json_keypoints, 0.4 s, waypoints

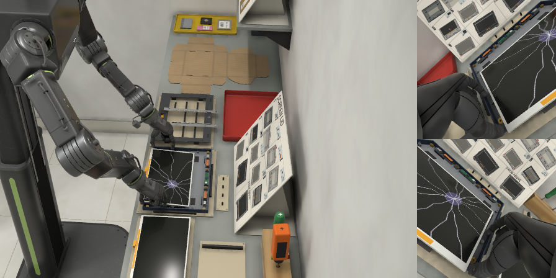R 383 -192 28, -7 5 -100, 100 1 -7, 40, tips 13 4 105, 13 77 106, 5 37 61, -8 34 54, -18 33 49. L 379 92 28, -7 -5 -100, -100 -1 7, 38, tips 12 -5 104, 13 -74 105, 5 -37 63, -8 -34 56, -18 -33 50. Base. Camera 609 -1439 1340, -3 77 -64, 100 6 2
{"right": {"points": [390.9, -198.0, 147.1, 352.9, -192.7, 29.6, 412.4, -191.8, 25.5], "thumb": [12.8, 4.4, 104.8], "index": [13.1, 76.7, 106.1], "middle": [5.2, 36.6, 60.9], "ring": [-8.0, 33.5, 53.8], "little": [-18.1, 32.8, 48.6]}, "left": {"points": [387.8, 98.9, 147.4, 350.7, 92.1, 29.9, 408.2, 92.8, 25.8], "thumb": [12.5, -4.8, 104.4], "index": [13.0, -73.7, 105.3], "middle": [5.4, -36.6, 62.6], "ring": [-8.2, -33.8, 55.8], "little": [-18.1, -32.9, 50.3]}, "base": [0.0, 0.0, 0.000]}

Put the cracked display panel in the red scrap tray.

{"right": {"points": [390.9, -191.6, 138.5, 353.1, -186.3, 21.0, 412.4, -185.5, 17.0], "thumb": [13.2, 4.1, 104.8], "index": [13.1, 76.9, 106.0], "middle": [5.4, 36.6, 61.5], "ring": [-8.1, 33.6, 53.7], "little": [-17.7, 32.8, 49.3]}, "left": {"points": [387.8, 92.3, 137.7, 350.5, 85.3, 20.2, 408.4, 86.4, 16.2], "thumb": [12.5, -4.6, 104.4], "index": [12.7, -73.4, 105.5], "middle": [5.4, -36.8, 61.9], "ring": [-7.9, -33.9, 55.8], "little": [-17.5, -32.9, 50.1]}, "base": [0.0, -0.1, 0.000]}
